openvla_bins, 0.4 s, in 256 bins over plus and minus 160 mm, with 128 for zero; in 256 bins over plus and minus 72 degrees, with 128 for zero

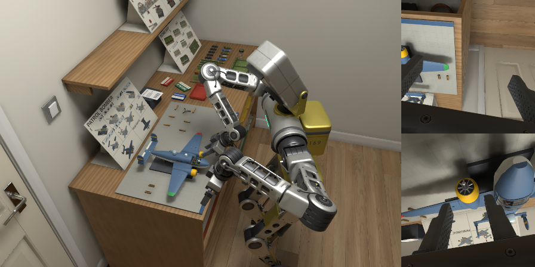R 25 81 1589, -65 39 65, -31 65 -70, 41. L 40 203 1199, -27 60 76, -47 61 -64, 110. Base. Camera 1228, -3 -74 -67

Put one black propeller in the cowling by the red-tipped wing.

121 94 151 117 178 150 59 128 128 128 128 128 128 255 128 128 128
